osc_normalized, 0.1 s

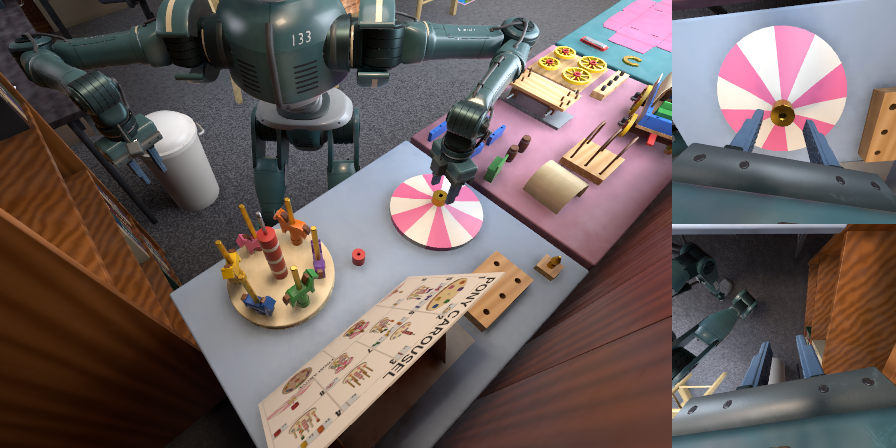R 317 -279 181, -1 1 -100, 84 -54 -2, 35. L 259 396 96, 1 1 -100, 90 43 1, 56. Base. Camera 813 203 750, -55 -7 -83, -8 100 -3

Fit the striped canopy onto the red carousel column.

[0.000, 0.000, 0.000, 0.000, 0.000, 0.000, 0.37, -0.005, -0.003, -0.050, -0.009, 0.010, -0.014, -0.02, 0.000, 0.000, 0.000]
